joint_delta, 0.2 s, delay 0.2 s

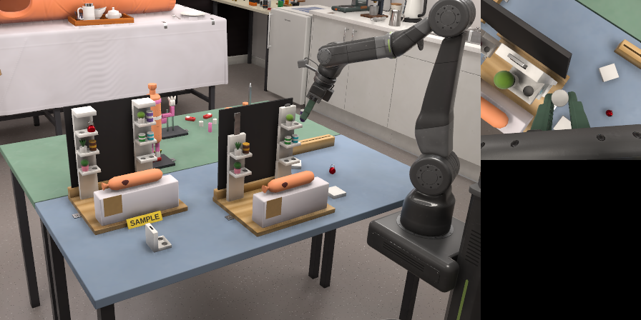R joints -25 10 97 6 51 -17, 478 141 1029, 30 23 -93, 63 -78 1, 20. Torso joints 383. Base. Camera -827 1280 1607, 76 -52 -40, -55 -83 3

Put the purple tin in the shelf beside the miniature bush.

R432484488490523529496 B500500500
